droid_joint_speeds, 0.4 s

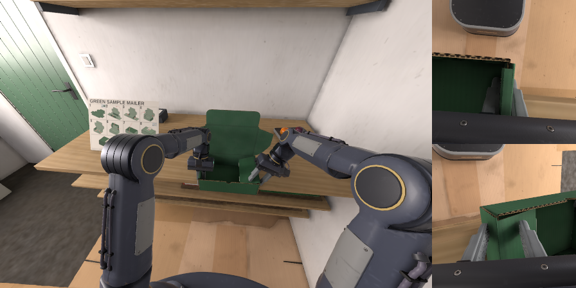R joints -27 27 -29 90 19 72 -7, 463 -115 922, -8 42 -90, -1 91 42, 42. L joints -26 41 -17 79 -5 82 15, 470 126 868, -29 0 -96, 0 100 0, 9. Torso joints 383. Base. Camera 56 21 1415, 79 7 -61, 10 -100 1

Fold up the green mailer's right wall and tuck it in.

[-0.22, 0.35, -0.10, -0.30, -0.39, 0.34, 0.37, 0.70, 0.00, 0.00, 0.00, 0.00, 0.00, 0.00, 0.00, 1.00, 0.000, 0.000, 0.000, 0.000]
